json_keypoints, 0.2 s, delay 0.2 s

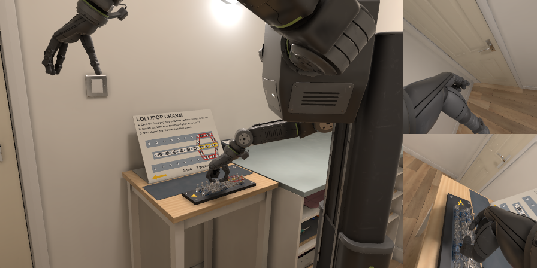R 249 -307 41, -1 0 -100, 99 12 -1, 6, tips 15 26 90, 15 53 92, 6 36 62, -8 34 55, -18 33 49. L 568 71 461, 0 0 -100, -100 0 0, 81, tips 13 10 103, 18 -89 104, 3 -89 105, -11 -90 102, -24 -88 86. Base. Camera 238 682 466, 7 -97 -23, -100 -8 1
{"right": {"points": [250.1, -307.3, 160.8, 236.4, -309.0, 40.8, 262.3, -305.9, 40.7], "thumb": [14.7, 25.7, 90.3], "index": [14.8, 52.7, 91.9], "middle": [5.6, 36.2, 61.9], "ring": [-8.4, 34.4, 54.9], "little": [-18.5, 33.1, 48.5]}, "left": {"points": [568.6, 71.0, 580.6, 518.0, 71.1, 460.7, 618.6, 71.2, 460.5], "thumb": [12.6, 10.3, 103.3], "index": [17.7, -89.0, 104.3], "middle": [3.3, -89.5, 105.3], "ring": [-10.5, -90.1, 102.1], "little": [-23.6, -87.9, 85.7]}, "base": [0.0, 0.0, 0.000]}

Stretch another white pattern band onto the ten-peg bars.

{"right": {"points": [248.1, -305.8, 173.0, 234.8, -308.4, 53.1, 259.3, -303.6, 52.9], "thumb": [14.8, 26.8, 90.3], "index": [14.7, 52.0, 91.7], "middle": [5.7, 36.4, 62.1], "ring": [-8.4, 34.2, 54.4], "little": [-17.5, 33.2, 49.3]}, "left": {"points": [568.7, 70.9, 580.6, 518.1, 71.1, 460.7, 618.7, 71.2, 460.5]}}
